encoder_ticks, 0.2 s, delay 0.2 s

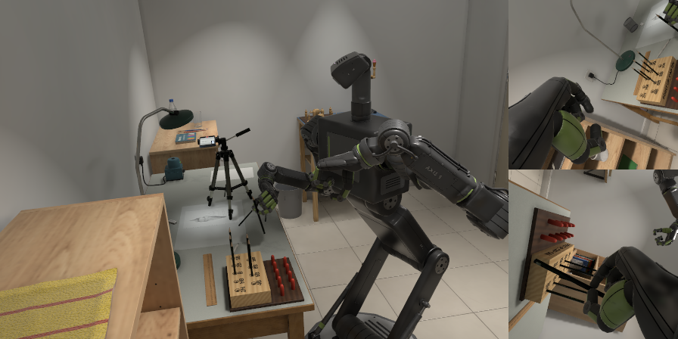R joints -27 16 29 136 90 -73 -128, 328 -215 163, 88 24 -41, -24 97 6, 0, tips 18 37 106, 19 53 108, 7 45 63, -10 43 56, -22 41 51. L joints 50 76 -11 119 111 -76 -25, 389 274 417, 34 -12 -93, -40 88 -26, 10, tips 18 -29 106, 18 -64 108, 7 -44 74, -10 -40 66, -21 -39 60. Torso joints 413. Base. Camera 952 1002 837, -43 -83 -34, -87 48 -8
1742,2235,2375,3594,3077,1212,587,0,18,37,106,19,53,108,7,45,63,-10,43,56,-22,41,51,2622,2915,1927,3398,3314,1180,1759,10,18,-29,106,18,-64,108,7,-44,74,-10,-40,66,-21,-39,60,413,0,0,2048

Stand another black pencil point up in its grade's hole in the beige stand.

1943,2228,2160,3502,2998,1224,535,0,19,48,101,22,42,101,7,45,63,-11,43,56,-21,41,51,2622,2915,1927,3398,3314,1180,1759,10,18,-29,106,18,-64,107,6,-43,74,-10,-40,66,-21,-39,60,413,0,0,2048
